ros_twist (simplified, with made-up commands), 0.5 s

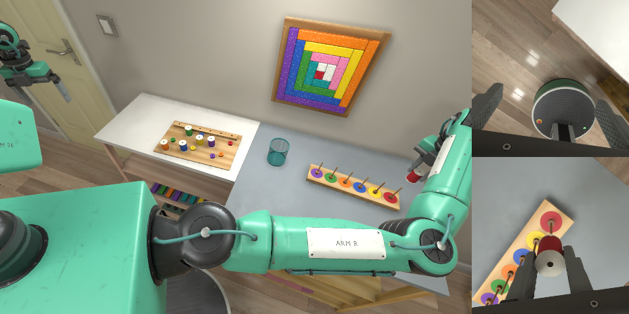R 217 -934 186, 1 -1 -100, -97 -25 0, 31. L 637 238 296, 0 0 -100, 0 -100 0, 110. Base. Camera -77 -271 753, 62 -13 -77, -17 -98 2

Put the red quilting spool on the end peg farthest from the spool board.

right_twist: {linear: {x: -0.002, y: 0.002, z: -0.055}, angular: {x: 0.00, y: 0.00, z: 0.00}}
right_gripper: {position: 0.028}
left_twist: {linear: {x: 0.000, y: 0.000, z: 0.000}, angular: {x: 0.00, y: 0.00, z: 0.00}}
left_gripper: {position: 0.110}
cmd_vel: {linear: {x: 0.000, y: 0.000}, angular: {z: 0.000}}
